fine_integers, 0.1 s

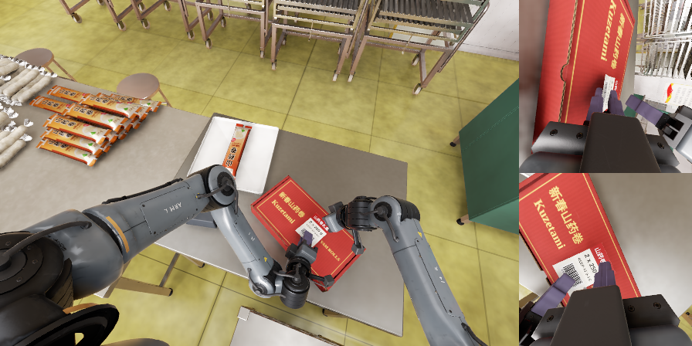R 555 53 921, 11 28 -95, 93 -36 0, 0. L 466 73 895, 79 29 -54, 58 -6 81, 13. Base. Head 43 60. Camera 209 46 1670, 37 35 -86, 68 -73 0
55484,5341,92099,-24296,-16585,-3719,0,46644,7320,89529,16411,17977,11781,1325,0,0,0,7498,10392

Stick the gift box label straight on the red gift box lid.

55363,5911,91499,-24293,-16578,-3724,12,46642,7344,89529,16412,17979,11783,1325,21,0,1,7495,10392
